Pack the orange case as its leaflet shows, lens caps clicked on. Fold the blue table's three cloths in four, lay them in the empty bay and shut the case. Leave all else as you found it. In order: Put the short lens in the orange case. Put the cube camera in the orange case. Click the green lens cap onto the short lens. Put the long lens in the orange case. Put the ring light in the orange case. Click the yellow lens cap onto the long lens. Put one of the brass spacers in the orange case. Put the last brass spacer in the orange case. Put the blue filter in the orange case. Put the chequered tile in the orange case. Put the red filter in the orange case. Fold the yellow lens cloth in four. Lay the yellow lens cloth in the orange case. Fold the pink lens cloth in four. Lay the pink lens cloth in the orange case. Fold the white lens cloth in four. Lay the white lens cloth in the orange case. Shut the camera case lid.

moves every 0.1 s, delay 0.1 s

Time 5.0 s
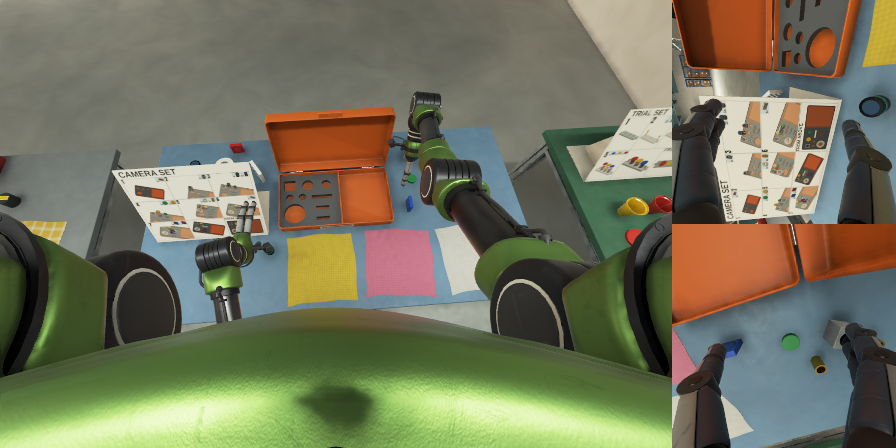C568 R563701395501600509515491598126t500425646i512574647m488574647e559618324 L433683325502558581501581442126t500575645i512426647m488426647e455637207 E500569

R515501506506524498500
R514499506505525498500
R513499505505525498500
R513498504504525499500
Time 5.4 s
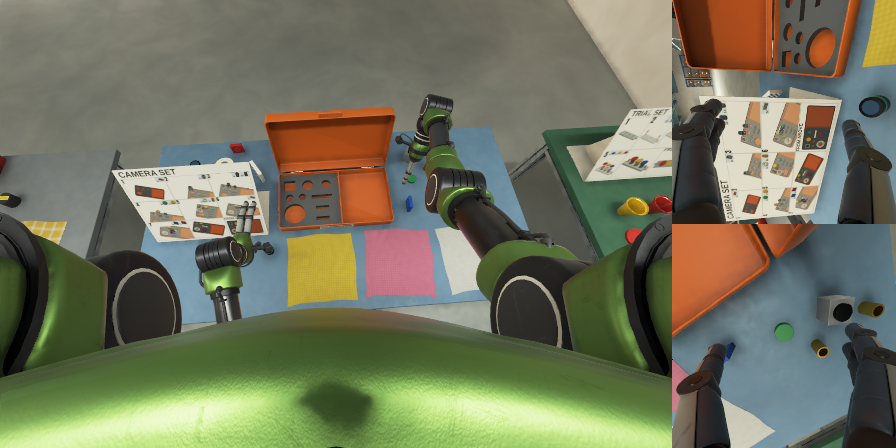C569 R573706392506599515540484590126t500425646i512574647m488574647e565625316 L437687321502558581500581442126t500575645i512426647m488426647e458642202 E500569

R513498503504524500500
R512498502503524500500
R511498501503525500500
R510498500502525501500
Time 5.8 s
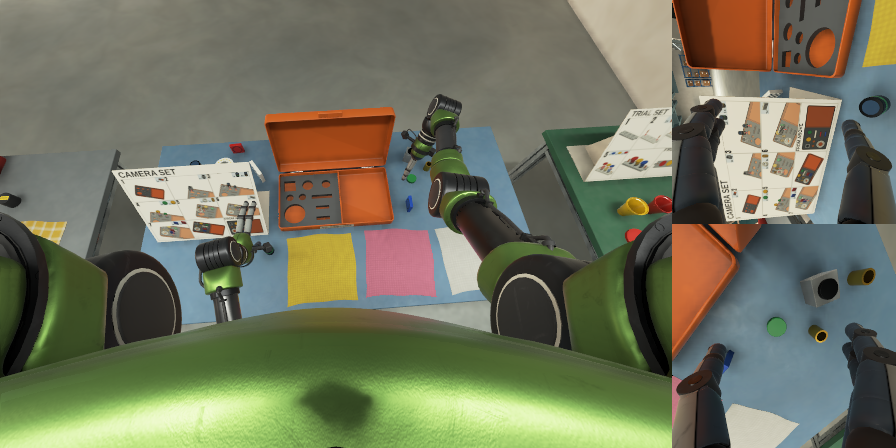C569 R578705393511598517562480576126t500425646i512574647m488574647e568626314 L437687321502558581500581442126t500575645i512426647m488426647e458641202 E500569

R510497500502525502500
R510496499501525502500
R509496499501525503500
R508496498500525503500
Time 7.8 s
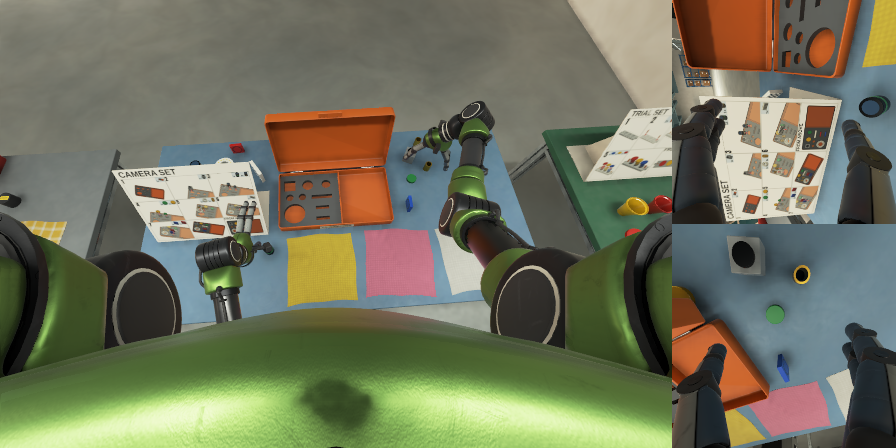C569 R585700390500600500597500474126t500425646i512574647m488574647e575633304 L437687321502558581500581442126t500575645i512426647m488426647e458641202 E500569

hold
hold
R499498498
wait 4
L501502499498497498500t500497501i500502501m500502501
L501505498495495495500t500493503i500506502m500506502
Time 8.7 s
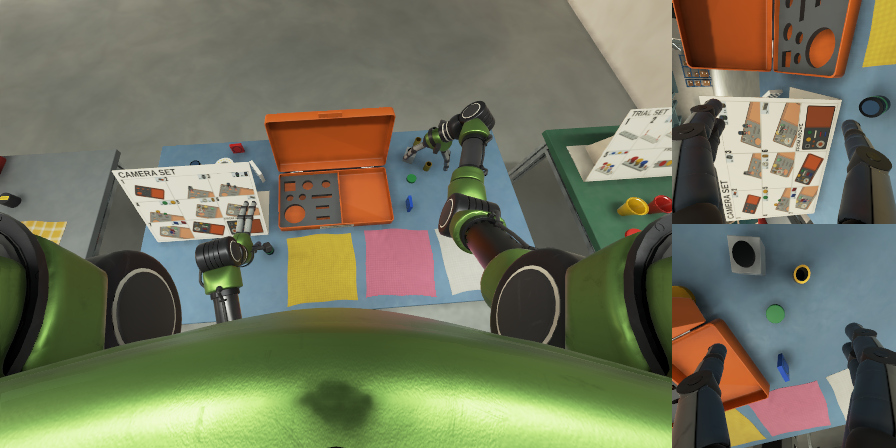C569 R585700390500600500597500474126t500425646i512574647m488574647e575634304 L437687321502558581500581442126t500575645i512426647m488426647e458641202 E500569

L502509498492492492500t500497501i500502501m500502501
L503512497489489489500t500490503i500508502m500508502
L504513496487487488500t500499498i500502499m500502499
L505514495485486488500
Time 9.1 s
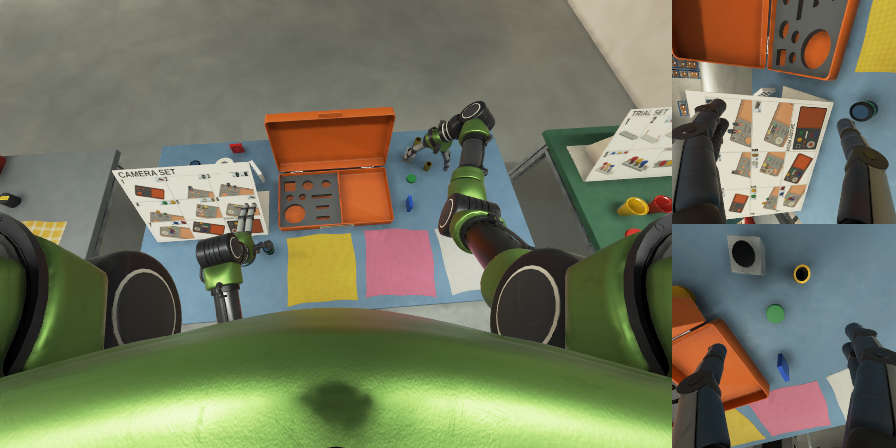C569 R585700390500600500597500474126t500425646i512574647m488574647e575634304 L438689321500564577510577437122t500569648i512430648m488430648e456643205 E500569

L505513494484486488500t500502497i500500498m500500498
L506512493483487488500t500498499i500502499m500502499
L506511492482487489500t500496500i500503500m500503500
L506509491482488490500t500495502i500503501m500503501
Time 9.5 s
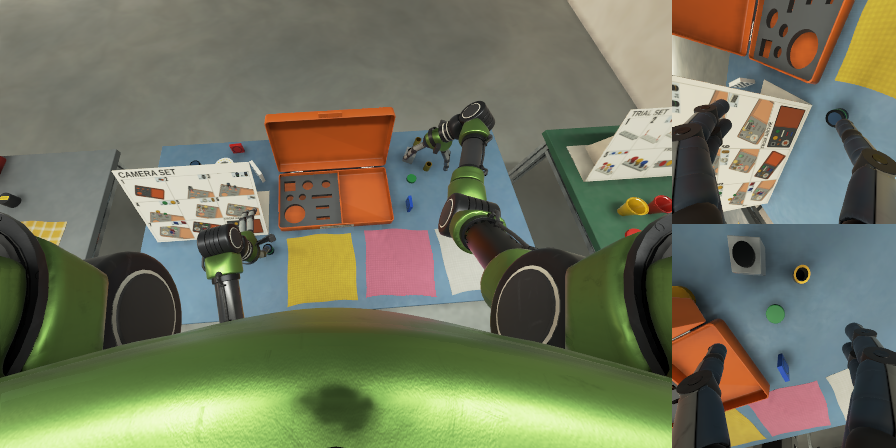C569 R585700390500600500597500474126t500425646i512574647m488574647e575634304 L440694319498575566529563428117t500568645i512434647m488434647e454646211 E500569

L505508491482487491500t500484502i500512502m500512502
L504507491482486491500t500496499i500503499m500503499
L502508493485484492500i500501499m500501499
L499509496487482493500t500501498i500500498m500500498
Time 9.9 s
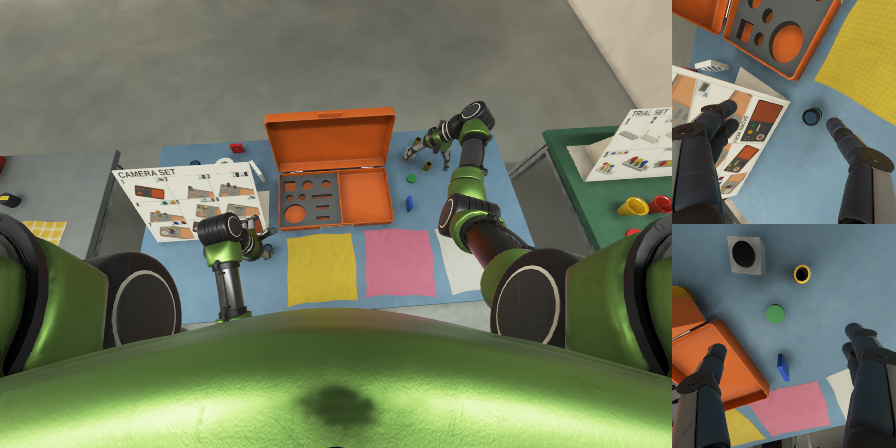C569 R585700390500600500597500474126t500425646i512574647m488574647e575634304 L441697316499587550546545423097t500556647i512442648m488442648e452649218 E500569

L496510499490479494500i500503499m500503499
L494510500492478495500t500495500i500504500m500504500
L494510501493477495500t500495501i500503501m500503501
L494510501493477495500t500488501i500509501m500509501
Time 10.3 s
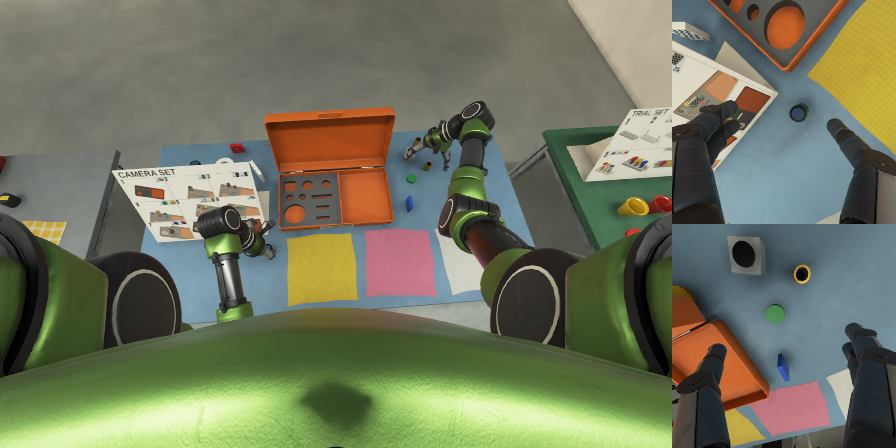C569 R585700390500600500597500474126t500425646i512574647m488574647e575634304 L441700315496592538564532430097t500557645i512443646m488443646e452651223 E500569

L495510500493477495500t500497500i500503500m500503500
L495510499493478495500t500498499i500503499m500503499
L496510499492478495500t500498500i500501500m500501500
L496509499492478494500t500491500i500506500m500506500
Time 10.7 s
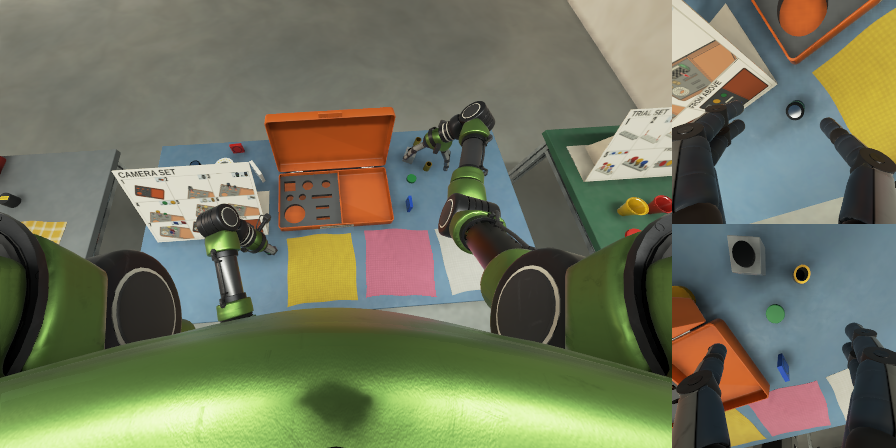C569 R585700390500600500597500474126t500425646i512574647m488574647e575634304 L439704315492596528583522448084t500550645i512449647m488449647e452652226 E500569

L498509498491478494500t500498500i500503500m500503500
L499508497491478494500t500495500i500504500m500504500
L499508497491478494500t500487499i500511500m500511500
L500507497491478494500t500498500i500505500m500505500
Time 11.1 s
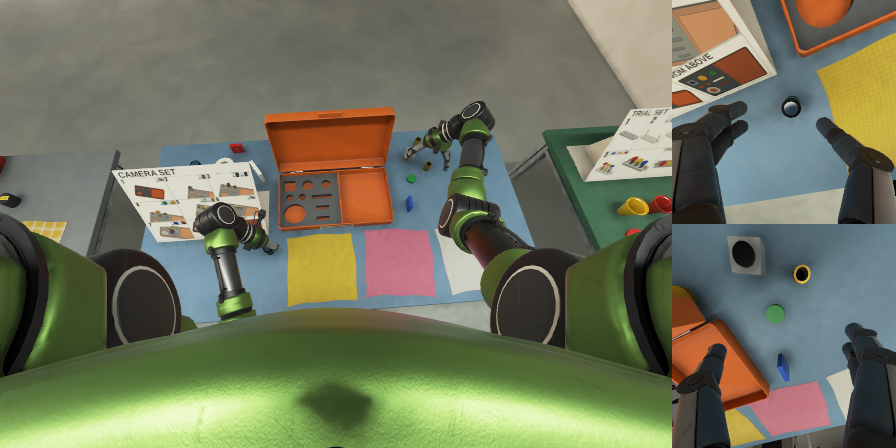C568 R581696395500600500597500475126t500425646i512574647m488574647e571630309 L434703319492598518593514466076t500545646i512452647m488452647e449648233 E500569

L501507497491479494500t500501500i500501500m500501500
L501506497490479494500i500501500m500501500
L501505497491482494500i500501500m500501500
L501504497493486495500
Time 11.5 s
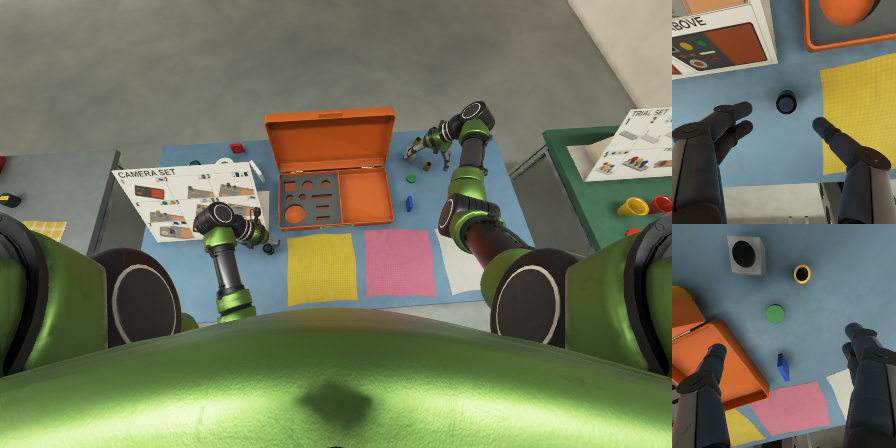C568 R581696395500600500597500475126t500425646i512574647m488574647e571630309 L435705318496600506599505488067t500541646i512458647m488458647e448649235 E500569

L501503498496491497500
hold
L500500499
hold
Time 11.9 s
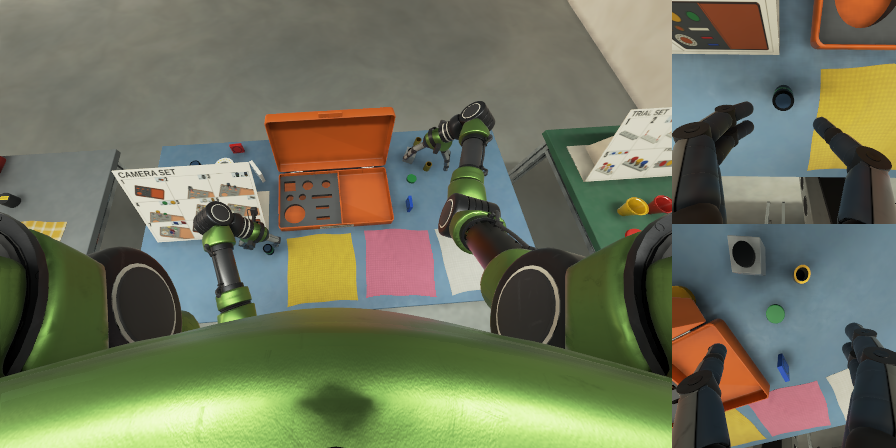C568 R581696395500600500597500475126t500425646i512574647m488574647e571630309 L435706318500600500600500500066t500542646i512459647m488459647e448649237 E500569

hold
L499506499
L498514500t500495499i500504499m500504499
L498524500t500497500i500503500m500503500
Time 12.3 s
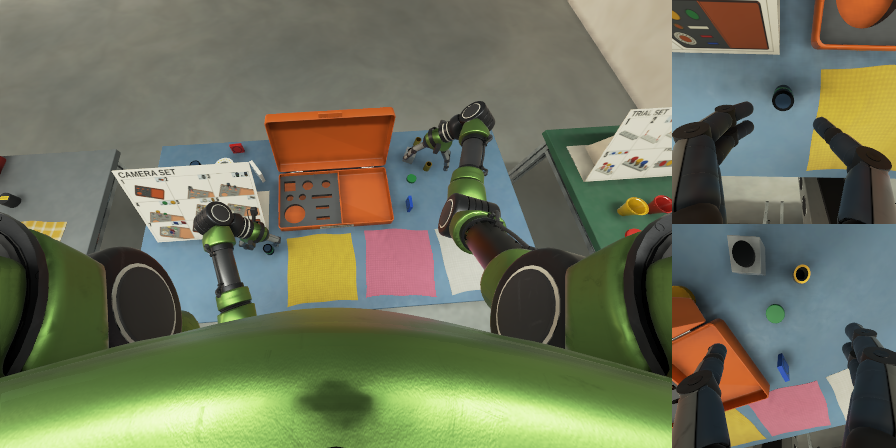C568 R581696395500600500597500475126t500425646i512574647m488574647e571630309 L435708318500600500600500500064t500541645i512459647m488459647e448649237 E500569

L498530501t500495500i500505500m500505500
L498532501i500503500m500503500
L499530500t500489498i500508499m500508499
L499525500t500498500i500502500m500502500
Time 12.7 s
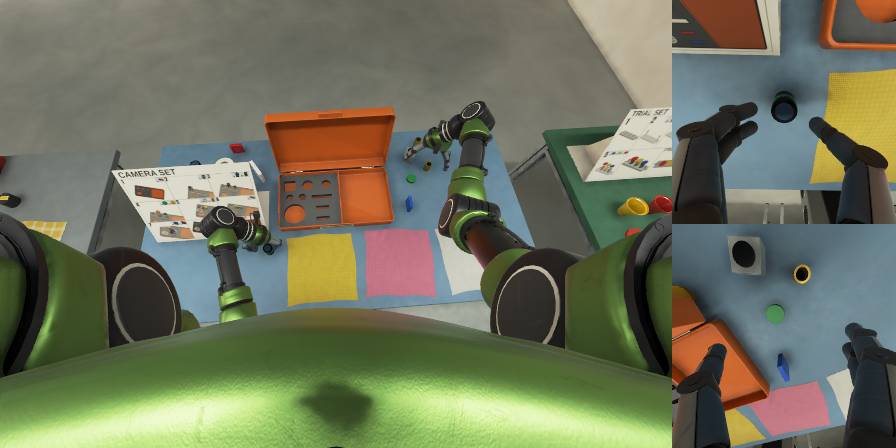C568 R581696395500600500597500475126t500425646i512574647m488574647e571630309 L435716318500600499600500500055t500536645i512464646m488464646e448649238 E500569

L500519499t500492499i500507500m500507500
Lt500504501i500499501m500499501
L500505499i500499500m500499500
hold
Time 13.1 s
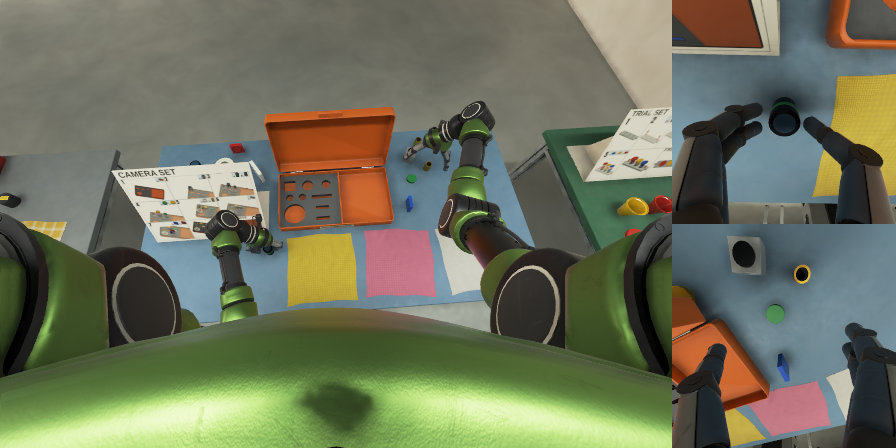C568 R581696395500600500597500475126t500425646i512574647m488574647e571630309 L435722318500600500600500500049t500533645i512467647m488467647e447649239 E500569

hold
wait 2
Lt500495500i500505500m500505500
hold
Lt500495500
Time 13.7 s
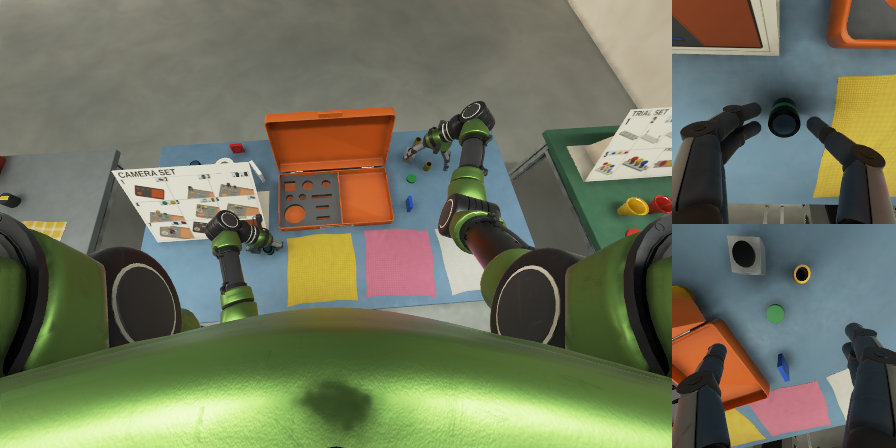C568 R581696395500600500597500475126t500425646i512574647m488574647e571630309 L435722318500600500600500500048t500533646i512468646m488468646e447649239 E500569

Lt500495500i500505500m500505500
Lt500495500i500505500m500505500
Lt500495500i500505500m500505500
Lt500495500i500505500m500505500
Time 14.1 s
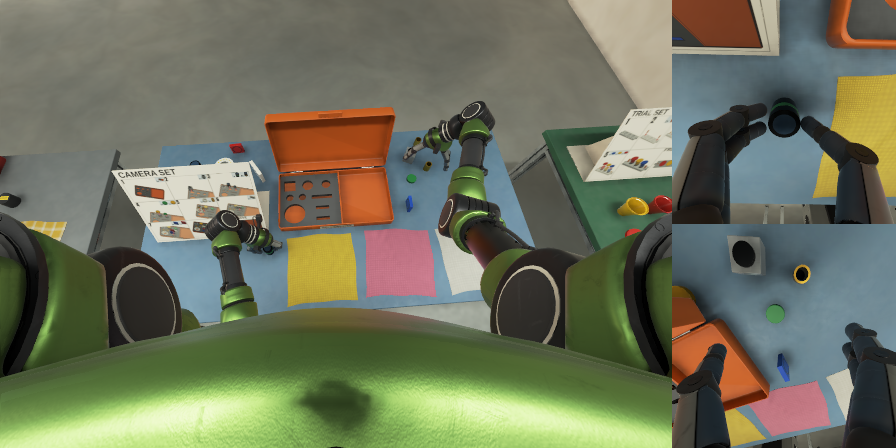C568 R581696395500600500597500475126t500425646i512574647m488574647e571630309 L435722318500600500600500500036t500527645i512474646m488474646e447649239 E500569

Lt500495500i500505500m500505500
Lt500495500i500505500m500505500
Lt500500499i500499500m500505500
Lt500497499i500502499m500501499
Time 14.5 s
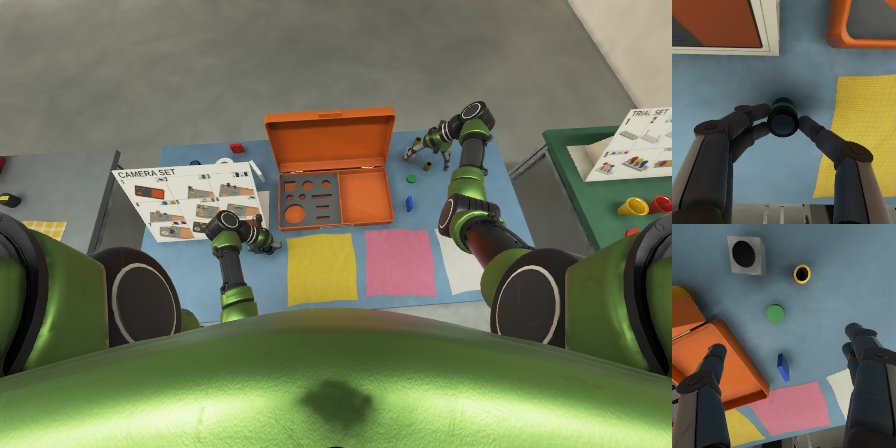C568 R581696395500600500597500475126t500425646i512574647m488574647e571630309 L435722318500600500600500500028t500523646i512477647m488479647e447649239 E500569

Lt500492497i500506498m500504498
Lt500489497i500508498m500506498
hold
hold
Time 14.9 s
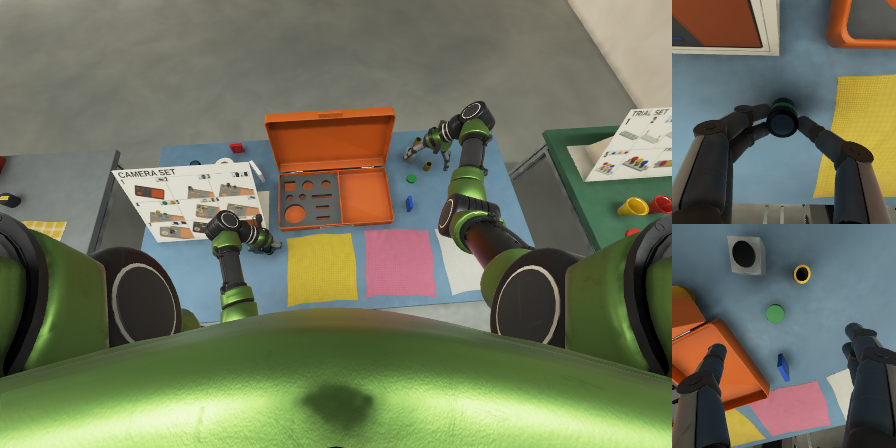C568 R581696395500600500597500475126t500425646i512574647m488574647e571630309 L435722318500600500600500500026t500522645i512478646m488479646e447649239 E500569

Lt500492498
Li500508498m500507498
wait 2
L499495499
L499490499
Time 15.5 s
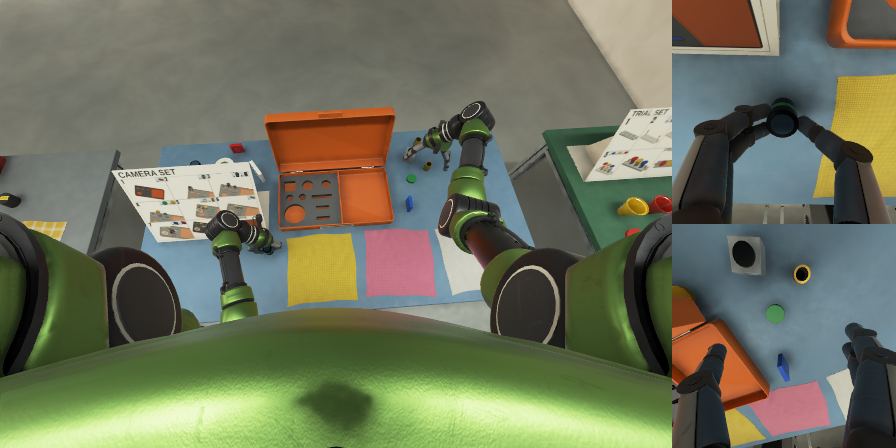C568 R581696395500600500597500475126t500425646i512574647m488574647e571630309 L435722318500600500600500500026t500522645i512478646m488479646e447649239 E500569

L500481498
L501473496
L502465491
L503460486t500490497i500509498m500507498
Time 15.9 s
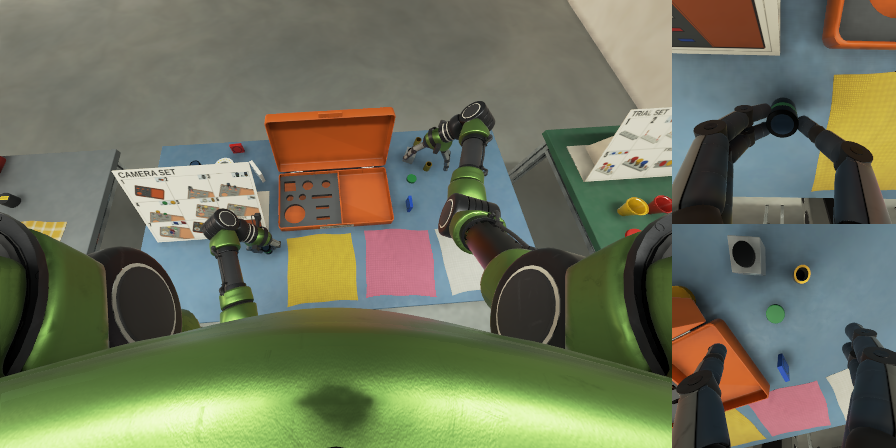C568 R581696395500600500597500475126t500425646i512574647m488574647e571630309 L435718318500600500600500500026t500522645i512478646m488479646e448649238 E500569

L503463483t500489496i500510497m500508497
L503469484t500488496i500511497m500510497
L502480489
L501489494
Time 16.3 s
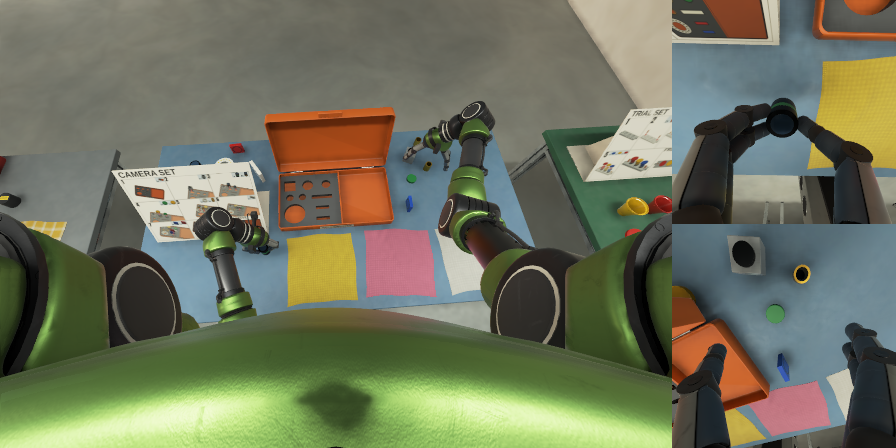C568 R581696395500600500597500475126t500425646i512574647m488574647e571630309 L436706314500600500600500501026t500521645i512478647m488479646e450648233 E500569

hold
hold
hold
hold
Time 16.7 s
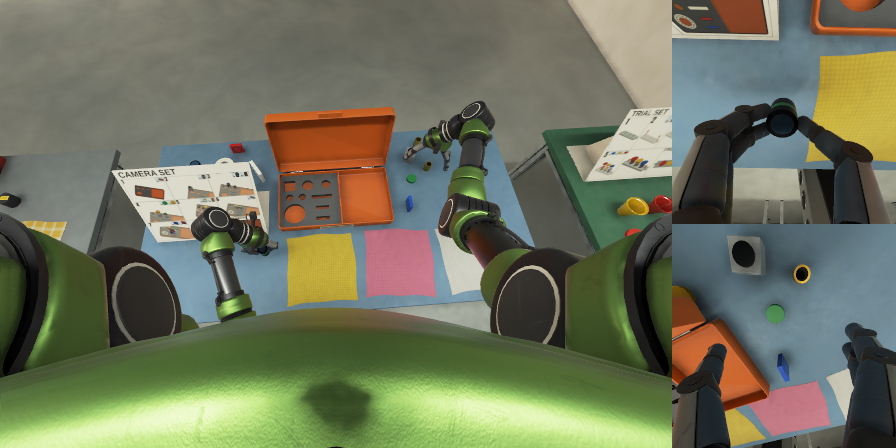C569 R585700390500600500597500474126t500425646i512574647m488574647e575634304 L440708309500600500600500500026t500521645i512478647m488479646e454652228 E500569

L506499503
L514499509
L526499517
L535499524
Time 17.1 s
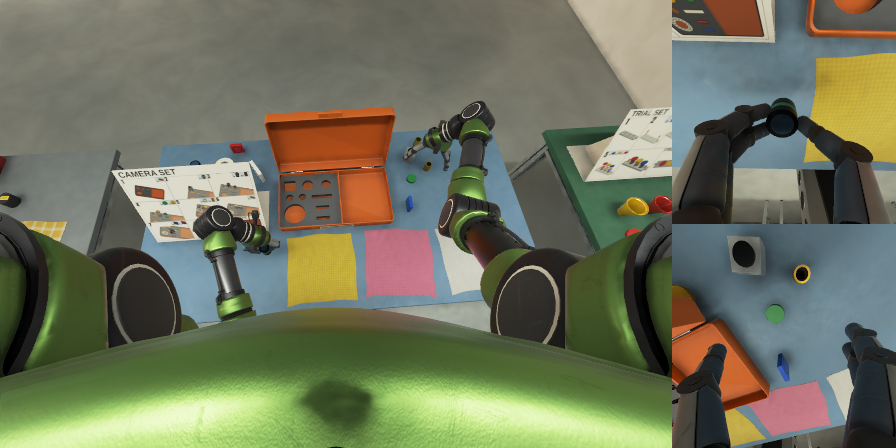C569 R585700390500600500597500474126t500425646i512574647m488574647e575634304 L443708311499600500600501500026t500521645i512478647m488479646e452652229 E500569

L541499528
L543500529
L539500526
L532499520
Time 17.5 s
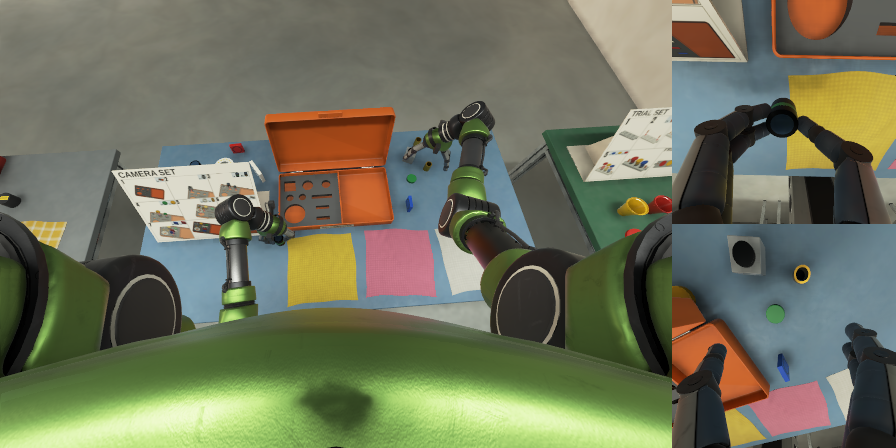C568 R581696395500600500597500475126t500425646i512574647m488574647e571630309 L452704324499600499600501500026t500521645i512478647m488479646e444649238 E500569

L520499513
hold
hold
hold
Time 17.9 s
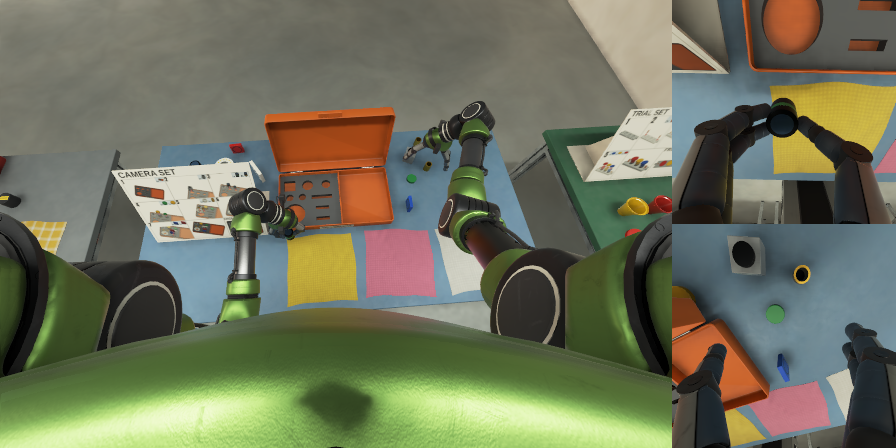C568 R581696395500600500597500475126t500425646i512574647m488574647e571630309 L457704327499600500600501500026t500521645i512478647m488479646e442650241 E500569

L500499499
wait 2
R501499498 L500499498 B501500500
R502499496 L501499497 B502501501
R503499493500501500500 L502500495 B504501501
R503499491 L503500493 B506502502
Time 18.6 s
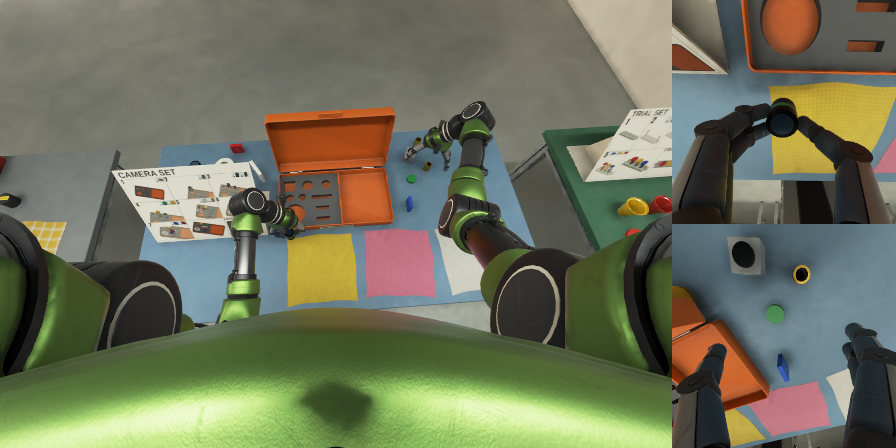C568 R581696395500600500597500475126t500425646i512574647m488574647e571630309 L457703328500600500600500501026t500521645i512478647m488479646e442650241 E500569

R505499488 L504500491500501499500 B508502503
R507499486 L505500489 B509503503
R508499483500501500500 L506499487 B510503503
R509499481 L507499485500501500500 B512504504
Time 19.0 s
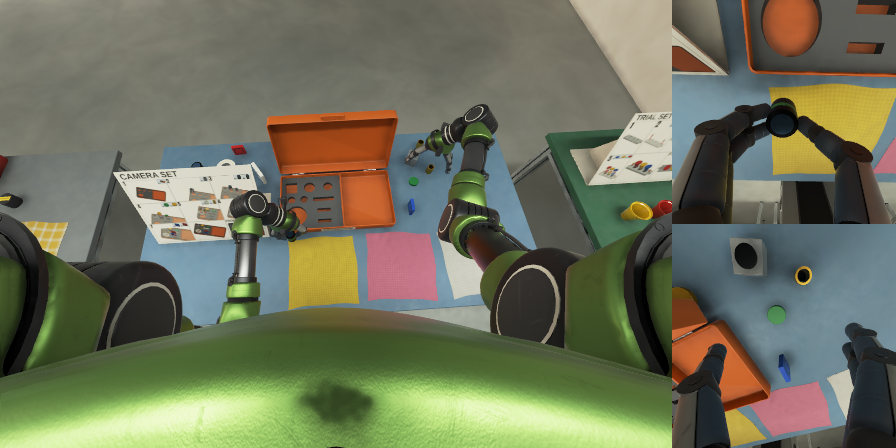C569 R583699386500600500596500474126t500425646i512574647m488574647e571635301 L459707320500600500600500499026t500521645i512478647m488479646e442652234 E500569

R510499478 L508499483 B513504504
R511499477500501499500 L508500482500501500500 B514505504
R512500476 L508500481500501500500 B514505505
R512499475500502500500 L509499481 B515505505
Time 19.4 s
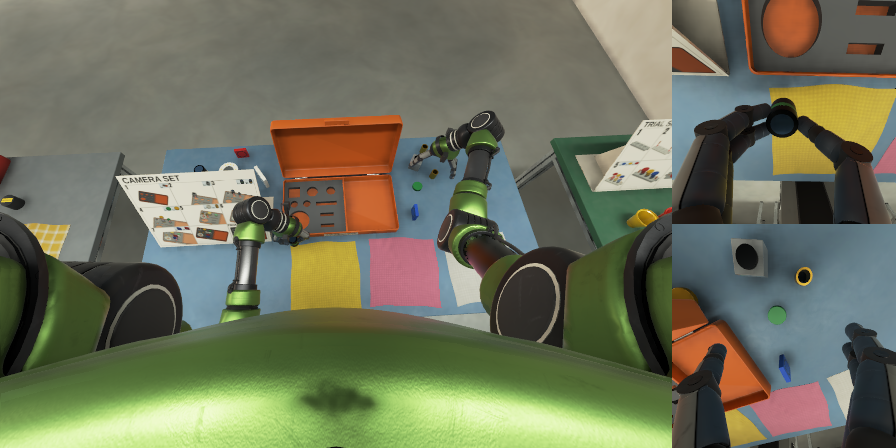C570 R589701378500600500596500473126t500425646i512574647m488574647e575640293 L464708313500600500600500499026t500521645i512478647m488479646e445653227 E500569

R512499474 L509499479500502500500 B516505505
R513499473500502500500 L510499479 B517505505
R513499473 L510500479 B516505506
R513500472 L510500479500501500500 B516505506
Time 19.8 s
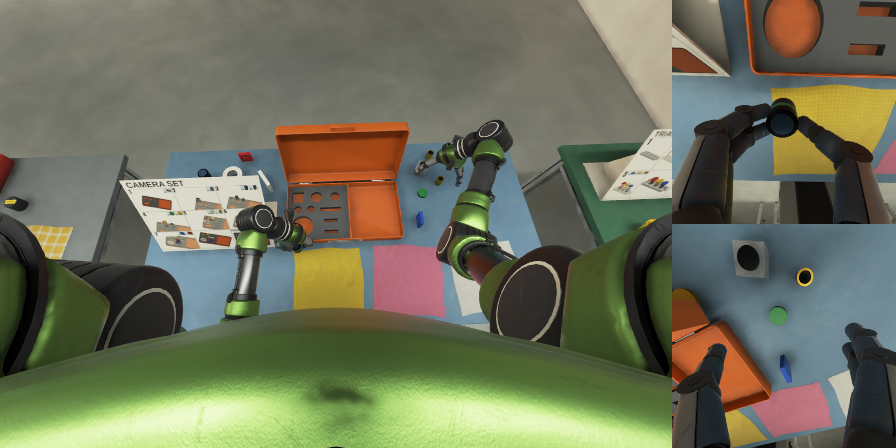C569 R593699373500600500596500472126t500425646i512574647m488574647e574643289 L468706308500600500600500498026t500521645i512478647m488479646e444650223 E500569

R513499472500501500500 L510499479500502499500 B516505505
R512499472500502500500 L509499479 B515504505
R512499474 L509500480 B514504505
R511499476 L509499481500501500500 B514504504
